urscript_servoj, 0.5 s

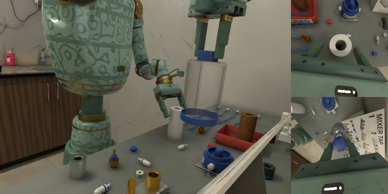R joints 75 36 -55 83 129 -145 -142, 526 -258 1146, -1 -1 -100, 85 -52 0, 44. L joints 10 18 -49 112 24 -80 -132, 391 31 905, 55 -30 -78, -48 -88 0, 95. Torso joints 448. Base. Camera 597 -728 1144, -40 89 -23, 90 43 8
servoj([1.3056, 0.6277, -0.9668, 1.4445, 2.2502, -2.5283, -2.4776]) # right
rq_move(153) # right
servoj([0.1790, 0.3131, -0.8488, 1.9618, 0.4269, -1.3959, -2.2956]) # left
rq_move(36) # left
set_torso([0.448])
set_base([0.000, 0.000, 0.0000])

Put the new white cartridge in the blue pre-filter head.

servoj([1.3080, 0.6285, -0.9681, 1.4452, 2.2534, -2.5290, -2.4760]) # right
rq_move(175) # right
servoj([0.2058, 0.2804, -0.8578, 1.8432, 0.3922, -1.2916, -2.3314]) # left
rq_move(71) # left
